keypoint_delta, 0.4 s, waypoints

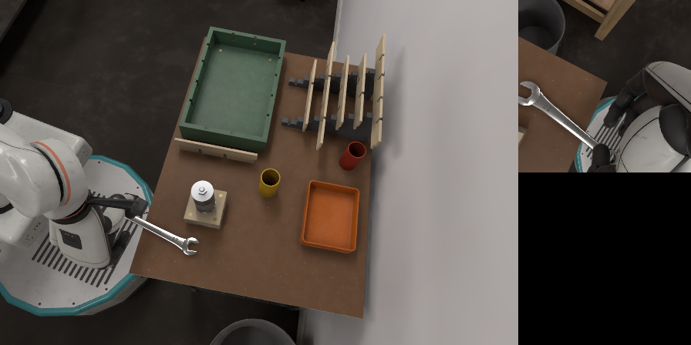R -221 705 178, 17 85 50, -28 53 -80, 14, tips 24 42 154, 25 91 156, 9 62 105, -14 57 94, -31 56 84. Camera 772, 6 92 39, 100 -7 0

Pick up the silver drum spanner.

R461538466522408565529430586t500500500i500500500m501500499r500500500l500500500
